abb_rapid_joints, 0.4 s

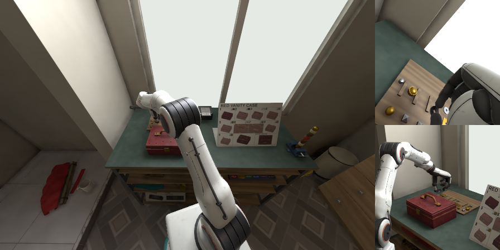R joints -16 38 78 -55 50 49, 801 113 83, -1 -10 -99, 92 -39 3, 3, tips 24 48 155, 26 82 157, 9 63 91, -14 60 81, -31 59 74. Torso joints 496. Base. Camera 22 132 709, 70 -22 -68, -30 -95 0
MoveAbsJ [-15.7,37.6,77.8,-54.6,50.2,49.2], vmax, fine, tool0;
g_MoveTo 3.4;
Set_thumb [24.2,48.1,154.8];
Set_index [25.6,82.5,157.0];
Set_middle [9.4,63.3,91.1];
Set_ring [-14.1,59.7,81.4];
Set_little [-30.7,58.7,73.6];
Set_torso [495.8];
Set_base [0.0,0.0,0.0];

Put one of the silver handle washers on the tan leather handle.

MoveAbsJ [-16.7,19.8,100.4,-47.9,35.9,41.6], vmax, fine, tool0;
g_MoveTo 0.0;
Set_thumb [24.9,53.0,152.8];
Set_index [26.5,77.7,154.9];
Set_middle [9.5,63.3,91.0];
Set_ring [-14.3,60.0,81.0];
Set_little [-30.2,58.7,73.5];
